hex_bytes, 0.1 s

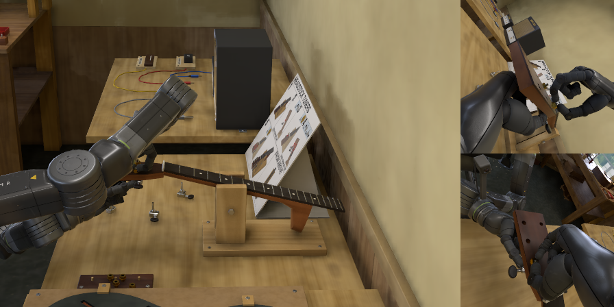R -201 669 1471, 0 100 0, -82 0 57, 2, tips 18 34 106, 18 56 108, 7 45 63, -11 43 56, -22 42 51. L -213 694 1468, 96 -28 0, 0 0 -100, 5, tips 14 -32 124, 16 -59 125, 7 -45 63, -10 -43 56, -22 -42 51. Base. Camera 865, 1 39 92, 100 -2 0

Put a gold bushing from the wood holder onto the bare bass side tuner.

8017EF7FF7FD80BAA0FFF800800800800800800800800800800800800800800800800800800800800800FFF800800800800800800800800800800800800800800800800800800
